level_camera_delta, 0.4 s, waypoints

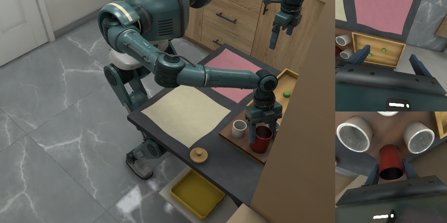R 322 930 728, 9 94 -33, 96 1 28, 59. L 426 779 1078, 0 100 0, 68 0 73, 110. Base. Camera 1001, 0 74 67, 100 0 0

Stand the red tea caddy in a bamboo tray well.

R500516501499500500494 L500500500 B500500500
